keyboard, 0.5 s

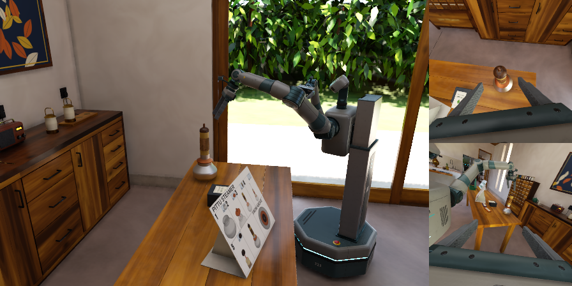R 629 514 2476, -62 26 -74, -78 -12 62, 128. L 4 489 1868, -51 86 -5, -10 0 100, 100. Base. Camera 890, 0 34 94, 100 1 0

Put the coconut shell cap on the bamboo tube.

esc
